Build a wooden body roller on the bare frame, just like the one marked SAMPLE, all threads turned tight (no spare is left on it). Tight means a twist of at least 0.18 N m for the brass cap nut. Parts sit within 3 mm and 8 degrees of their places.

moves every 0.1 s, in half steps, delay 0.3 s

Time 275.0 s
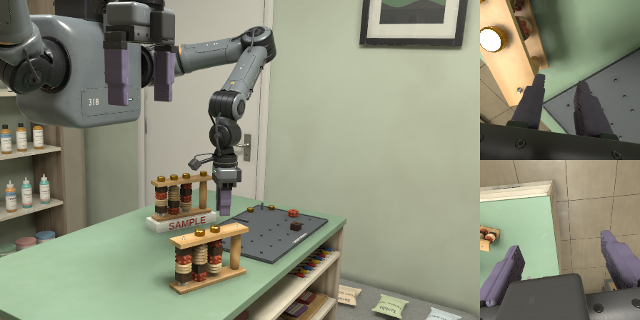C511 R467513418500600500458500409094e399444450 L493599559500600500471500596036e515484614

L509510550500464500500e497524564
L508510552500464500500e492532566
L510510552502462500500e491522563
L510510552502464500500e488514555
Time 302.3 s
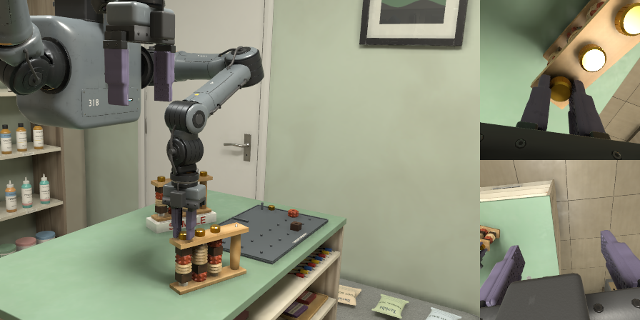C511 R467512418500600500458500409094e400444451 L470604520500600500591500458025e504499576

L502500500500610498500
L502500500498608498500e484466485
L502500498498608500500
L502500498500608500500
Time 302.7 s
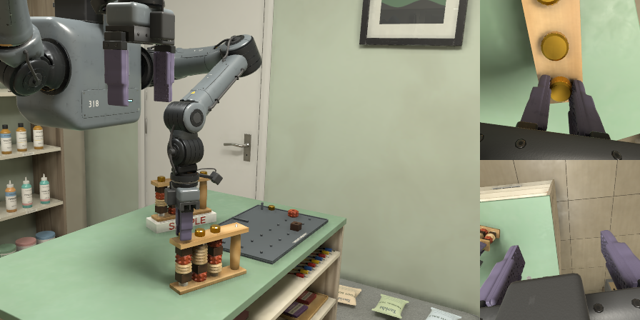C511 R467513418500600500458500409094e400444451 L470604520499600500540500408025e501492573

L502500498500608500500e487482490
L502500498500608500500e493490495
L500500498498608500500e496496497
L500500500498608500500e500500500
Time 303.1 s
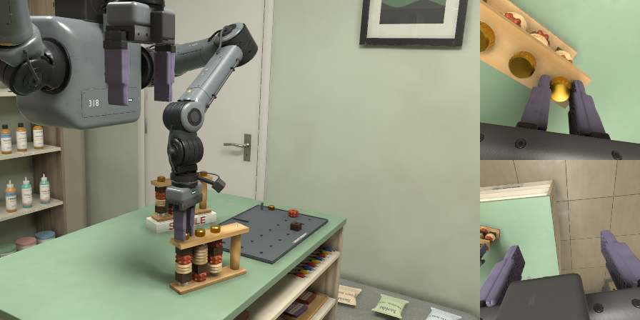C511 R467513418500600500458500409094e400444451 L470604520500600500449500414025e498485570

L500500498500608500500e502504500
L500500498500608500500e502506500
L500500498500610500500e504504503
L500500498498608500500e500500500
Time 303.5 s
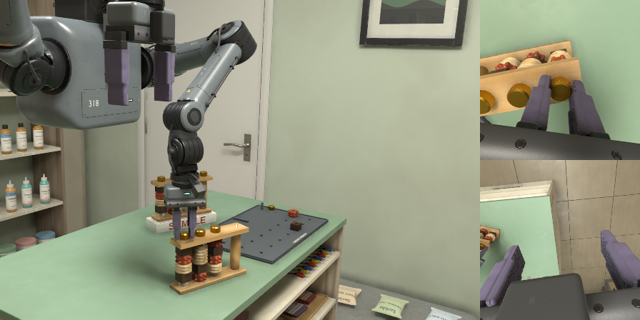C511 R467513418500600500458500409094e400444451 L471604521500600500402500479025e497484569

L500500498500608500500e500500500
L498500498500610500500e498500498
L498500498500608500500e500500500
L498500498500608502500e500500500
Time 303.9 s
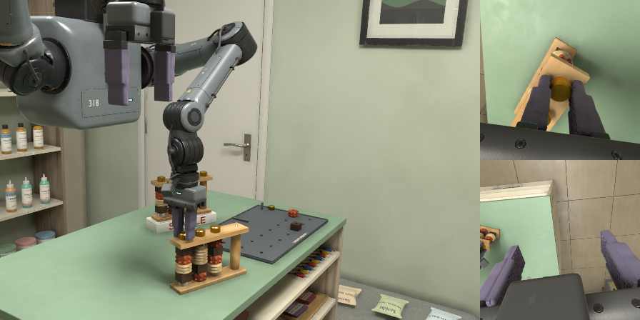C511 R467513418500600500458500409094e400444451 L471604521500600500419500559025e497484569

L498500498500608502500e496496497
L498500498500608500500
L498500500500602500500
L498500500500564500500
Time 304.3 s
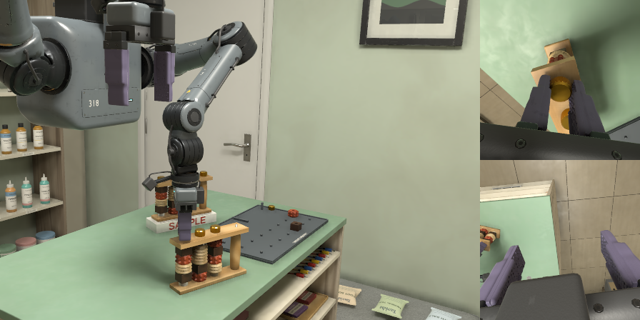C511 R467513418500600500458500409094e400444451 L471604520500600500489500599025e497484569

hold
hold
hold
L500500500500500500510
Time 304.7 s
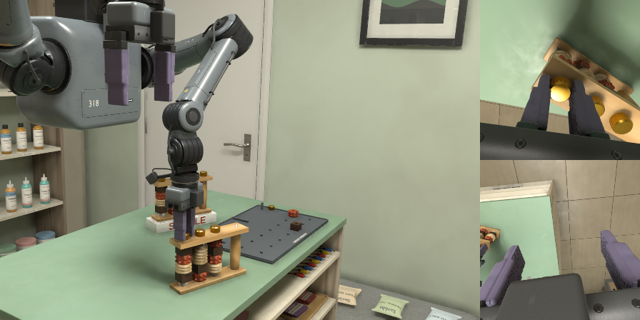C511 R467513418500600500458500409094e400444451 L471604520500600500547500588025e494480567

L500500500500500500508
hold
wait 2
L500500500
L500500500500476500500
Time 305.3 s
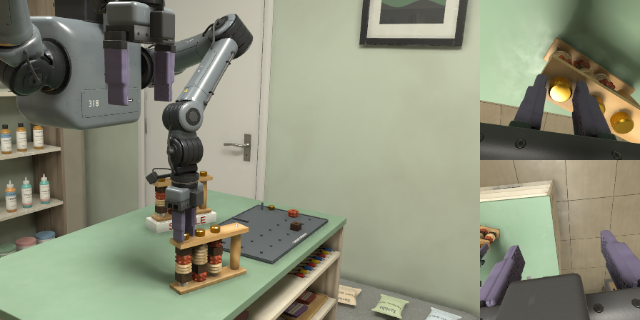C511 R467513418500600500458500409094e400444451 L471604520500600500547500588033e494480567

L500500500500436500500
L500500500500408500500
L500500500500398500500
L500500500500398500500
L500500498500398500500
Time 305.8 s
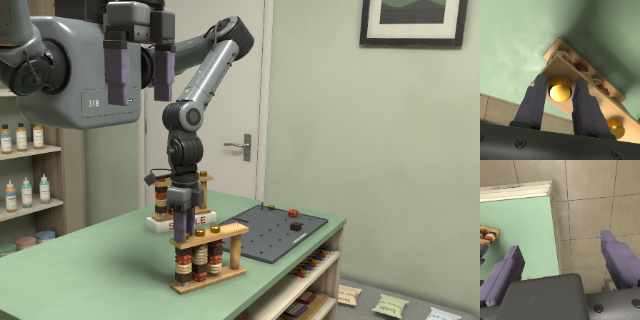C511 R467513418500600500458500409094e400444451 L471604520500600500525500597033e495482568

L500500500500398500500
L500500500500400500500
L500500500500400500500
L500500500500398500500
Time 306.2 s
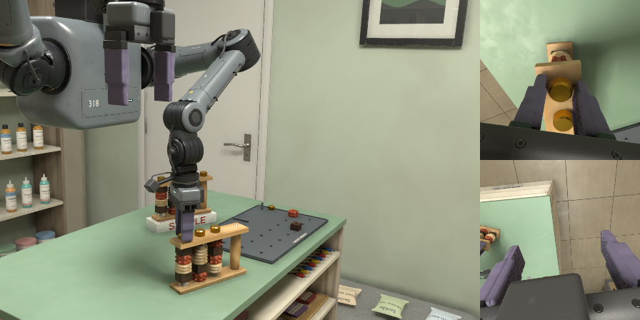C511 R467513418500600500458500409094e400444451 L471604520500600500449500586033e500489572

L500500500500398500500
L500500500500398500500e507524509
L500500500500398500500
L500500500500398500500
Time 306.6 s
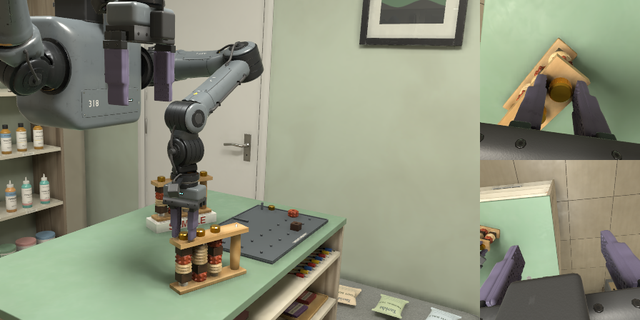C511 R467513418500600500458500409094e400444451 L471604520500600500406500535033e503497575

L500502500502398500500
L500502500502398500500e501516504
L500500500500400498500e499502496
L500500500500400498500e500504500
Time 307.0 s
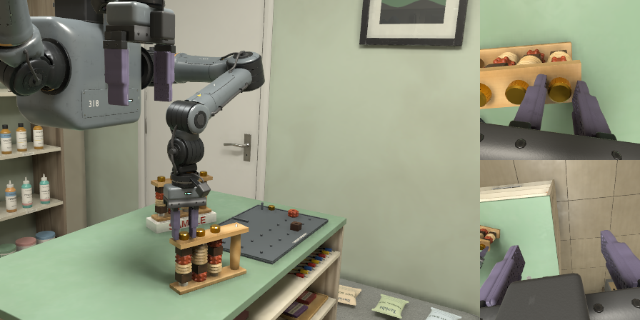C511 R467513418500600500458500409094e400444451 L471604520500600499414499449033e505503578

L498500500500398500500e499496496
L500498500500398500500
L500500498500398500500e500500500
L500502502500398500500e500500500
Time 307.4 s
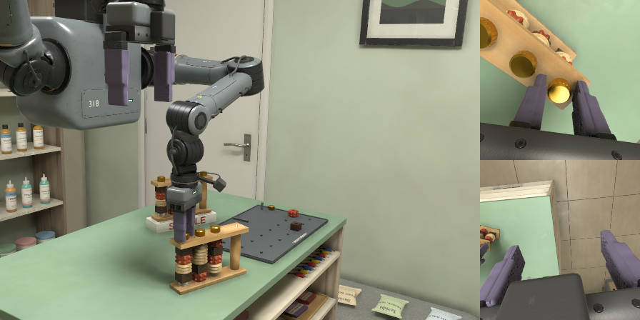C511 R467513418500600500458500409094e400445451 L471604520500600500474500403033e505506578

L500498500500398500500e500498500
L500500500500398500500e499498496
L500502500500398500500e500504500
L500500500500398500500e500498500
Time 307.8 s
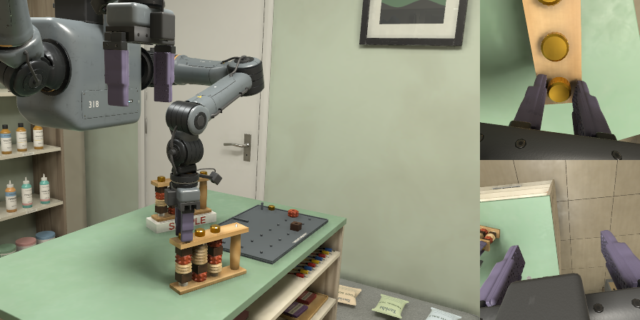C511 R467513418500600500458500409094e400444451 L471604520500600500542500409033e505506578

L500500500500400500500e500500500
L500500500500400500500e499494496
L500500502500422500500e499492496
L500500500500462500500
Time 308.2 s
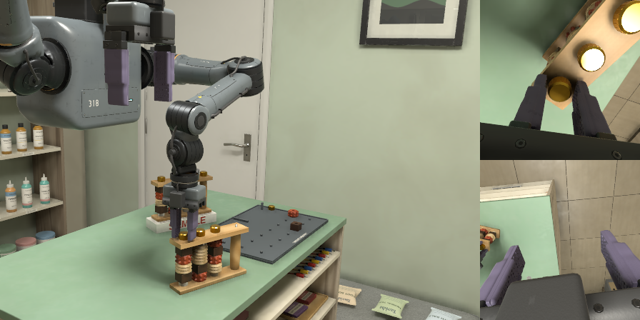C511 R467513418500600500458500409094e400444451 L471604520500600500597500475033e505506578

L500500500
hold
L500500500500500500467
hold
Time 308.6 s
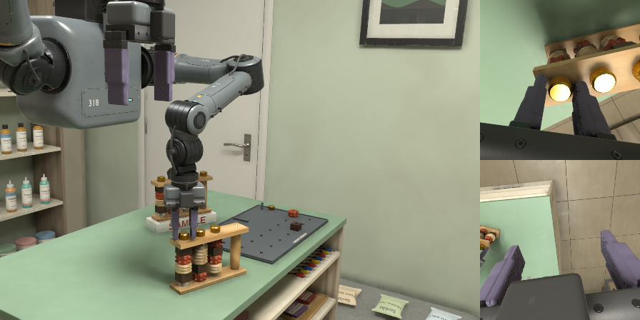C511 R467512418500600500458500409094e400444451 L471604520501600500596499529033e505505577

L500500500
hold
hold
hold
L500500500500510500500
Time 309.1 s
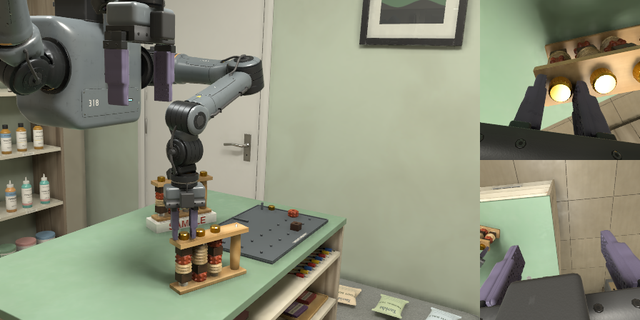C511 R467513418500600500458500409094e400444451 L470604520500600500595500530031e505505577

L500502500500526500500
L500502500500552500500
L500502500500582500500e497478493
L500502500500600500500
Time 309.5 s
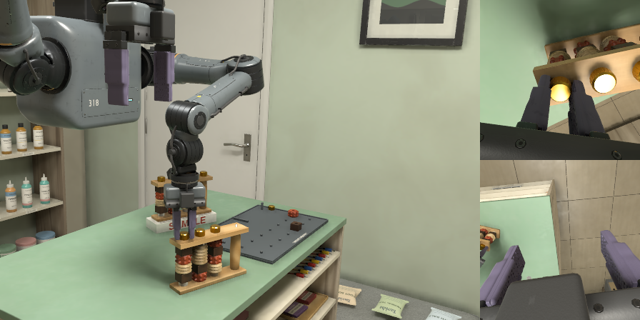C511 R467513418500600500458500409094e400444451 L471604520500600500596500527025e505505577

L500502500500606500500e492466489
L502502500500608500500
L502502500500608500500
L502502500500606500500e484466484
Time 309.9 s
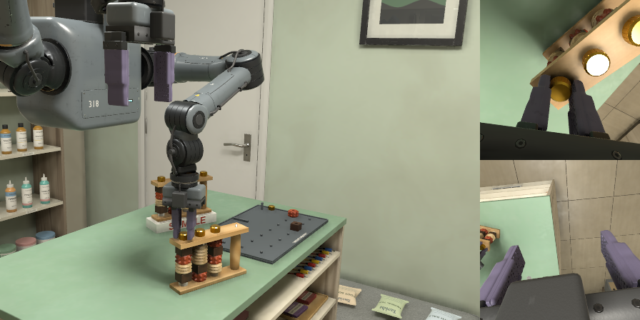C511 R467513418500600500458500409094e400444451 L470604520500600500598500481025e504501576

L502502500500608500500
L502502500500608498500
L502502500498606498500e479466481
L502502498498606500500
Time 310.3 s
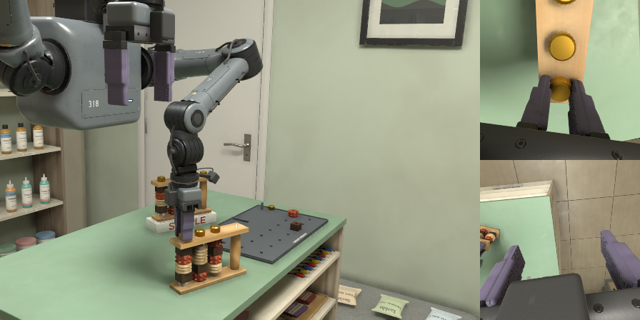C511 R467513418500600500458500409094e400444451 L470604520499600500543500410025e502493573

L502500498500608500500e489484490
L502500498500608500500e495494495
L502500498498606500500e500500500
L500500498498608500500e500502500
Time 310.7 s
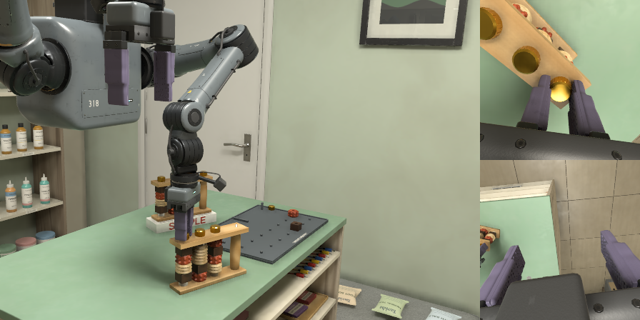C511 R467513418500600500458500409094e400444451 L470604521500600500473500404025e498485570

L500500500500608500500e498500498
L500500498500606500500e500500500
L500500498500608500500e498498498
L500500498498608500500e500502500
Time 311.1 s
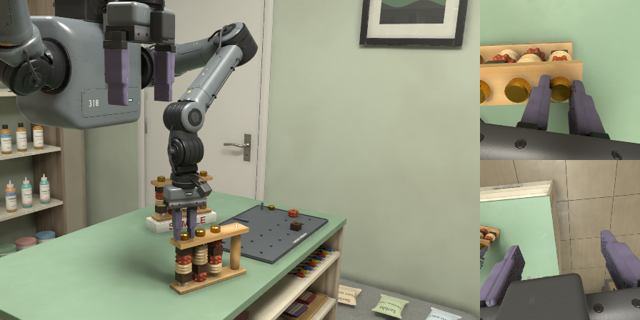C511 R467513418500600500458500409094e400444451 L471604520500600500407500464025e497485570

L500500498498606500500e500502500
L500500498500606500500e500498500
L500500498500608500500e502504500
L498500498500608500500e500498500
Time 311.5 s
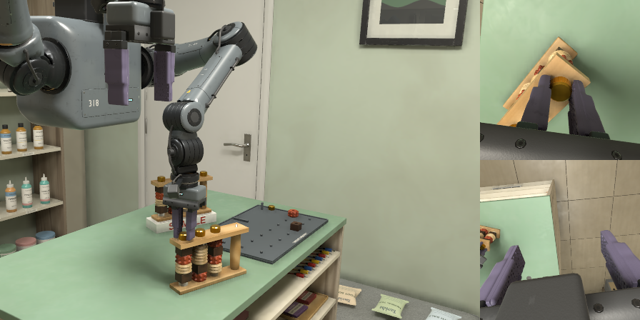C511 R467513418500600500458500409094e400444451 L471604521500600500411500545025e497485569

L498500498500606500500e500500500
L498500498500606500500
L498500500500608502500
L500500500502584500500
